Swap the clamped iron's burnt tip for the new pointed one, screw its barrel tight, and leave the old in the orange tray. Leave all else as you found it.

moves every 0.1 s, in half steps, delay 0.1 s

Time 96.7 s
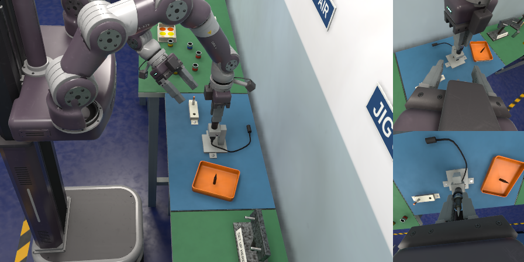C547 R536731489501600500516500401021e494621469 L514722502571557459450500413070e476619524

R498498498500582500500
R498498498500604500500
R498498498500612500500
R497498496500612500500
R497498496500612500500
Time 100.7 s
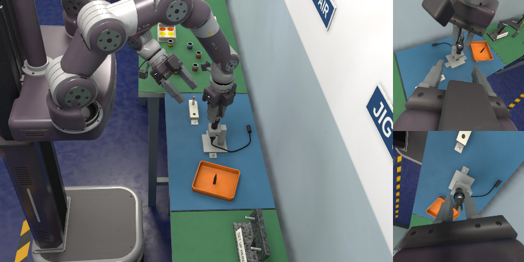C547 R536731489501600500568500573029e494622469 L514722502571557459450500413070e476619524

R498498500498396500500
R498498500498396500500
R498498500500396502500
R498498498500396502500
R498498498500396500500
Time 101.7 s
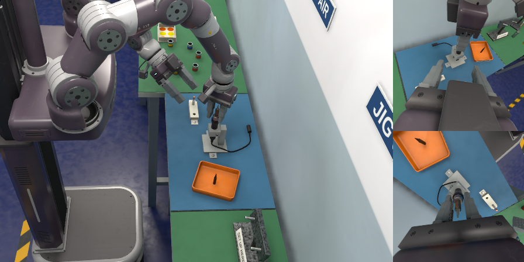C547 R536731489500600500407500536029e495621469 L514722502571557459450500413070e476619524

R500498500500414500500
R500498500500438500471
R498498500500488500500
R496498499500540500500
R496498499500576500500
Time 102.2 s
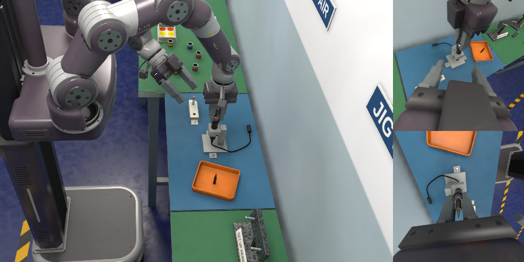C547 R536731489500600500401500490020e495622469 L514722502571557459450500413070e476619524

R496498499500596500500
R496498499500604500500
R496498499500606500500
R496498499500606500500
R496498499500606500500
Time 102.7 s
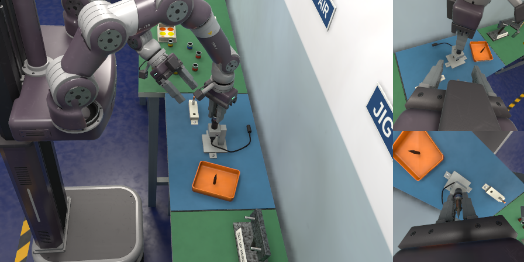C547 R536731489500600500430500571020e495622469 L514722502571557459450500413070e476619524

R496498499500606500500
R498498500500492500500
hold
hold
R500498500
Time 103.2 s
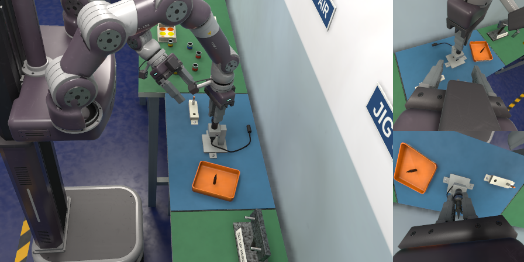C547 R536731489500600500450500586021e495622469 L514722501571557459450500414070e476619524

hold
R500498500500500500500
R500498500500520500500
R500498500500546500500
R500498500500560500500
R500498500500562500500
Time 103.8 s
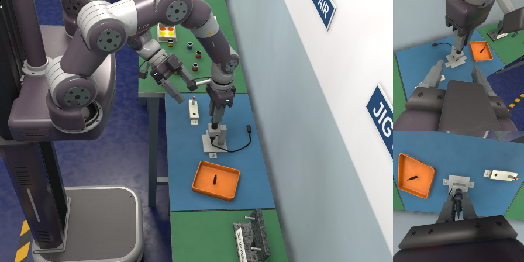C547 R536731489500600500469500595021e495622469 L514722502571557459450500413070e476619524

R500498500500554500500
R500498498500546498500
R498498498500532498500
hold
hold
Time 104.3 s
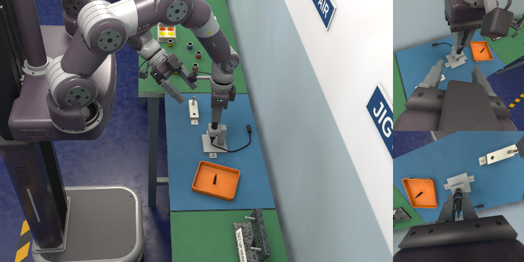C547 R536731489500600500505500600021e495622469 L514722502571557459450500413070e476619524

R498498498500504500521
hold
R500498498500502500500
hold
R498498500
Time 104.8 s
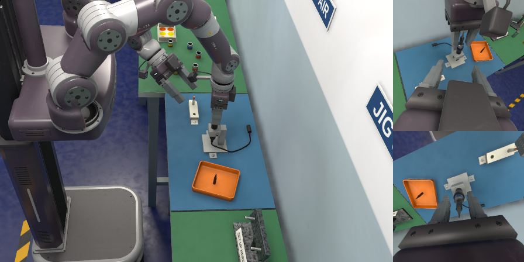C547 R536731489500600500507500600042e495622469 L514722502571557459450500413070e476619524

R498490500
R498478498500500500510
R498458498
R498436500500500500511
R495420495
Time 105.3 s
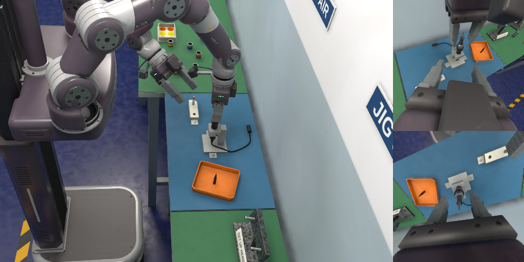C547 R536725489500600500507500600063e493619468 L514722502571557459450500413070e476619524

R488414488500500500513
R473432463
R455458438500500500511
R448478431
R450484434498500502503
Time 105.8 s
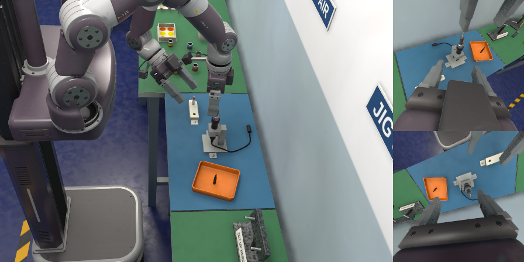C547 R529708479501600501507499600087e482606461 L514722502571557459450500414070e476620524

R463488451
R475492469
R486496486
hold
hold
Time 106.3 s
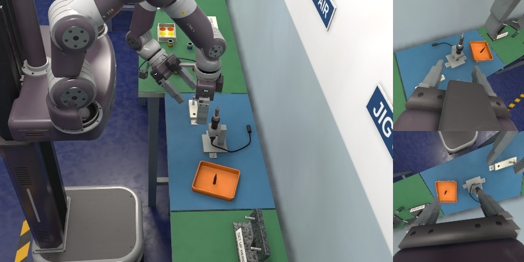C547 R523706470500600500506500600090e475600455 L514722502571557459450500413070e476620524

hold
hold
hold
hold
hold
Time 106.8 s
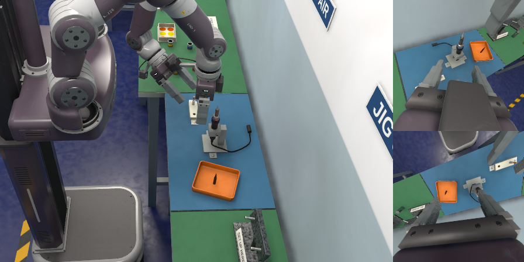C547 R523706470500600500506500600090e475601455 L514722502571557459450500413070e476619524

hold
hold
hold
hold
hold
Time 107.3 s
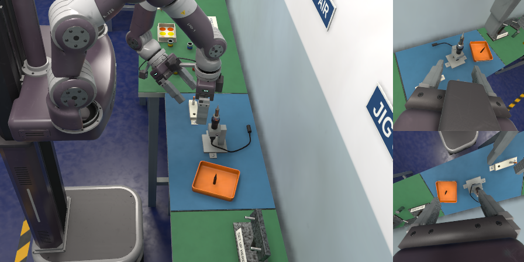C547 R523706470500600500506500600090e475601455 L514722502571557459450500413070e476619524

done
